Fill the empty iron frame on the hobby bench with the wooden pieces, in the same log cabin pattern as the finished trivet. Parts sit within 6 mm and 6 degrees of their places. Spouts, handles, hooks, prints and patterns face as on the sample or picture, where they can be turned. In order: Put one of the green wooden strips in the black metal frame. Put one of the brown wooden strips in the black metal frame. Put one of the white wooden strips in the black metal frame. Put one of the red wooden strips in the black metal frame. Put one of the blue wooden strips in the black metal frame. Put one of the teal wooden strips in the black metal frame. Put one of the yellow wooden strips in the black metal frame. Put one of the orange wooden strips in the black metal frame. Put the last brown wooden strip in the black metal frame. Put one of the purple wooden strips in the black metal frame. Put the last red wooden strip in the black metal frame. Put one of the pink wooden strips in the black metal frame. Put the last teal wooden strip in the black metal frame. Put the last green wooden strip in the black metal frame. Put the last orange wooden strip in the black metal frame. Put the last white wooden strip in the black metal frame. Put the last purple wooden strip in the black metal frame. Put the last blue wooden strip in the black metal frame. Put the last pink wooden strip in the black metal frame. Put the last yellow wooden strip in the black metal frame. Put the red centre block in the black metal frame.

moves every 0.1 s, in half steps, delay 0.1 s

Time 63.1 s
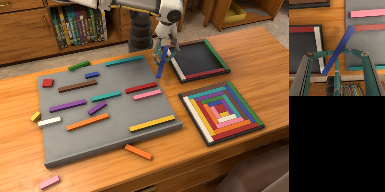C551 R532678442500600502402499518028t500483700i520511700m481512700e447587424

R629498560501462498500
R627498559501464498500e632506500
R627498559501464498500e633506508
R627498559501466498500e629506516
R627502559501466498500e630514523
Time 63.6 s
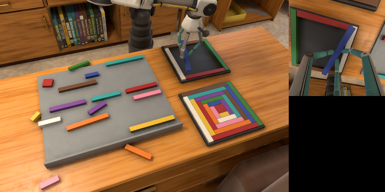C551 R561678455499600503401499489028t500483700i520511700m481512700e477587424

R627506559501468498500e630520529
R623508557501470498500e621524534
R599518548501476498500e596524531
R570526535501482498500
R537524519
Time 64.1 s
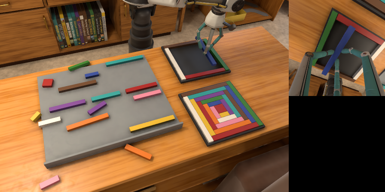C551 R582682465498600504404499471028t500483700i520511700m481512700e501591431

R518514508
hold
hold
hold
R498508504
R497516501500502500500
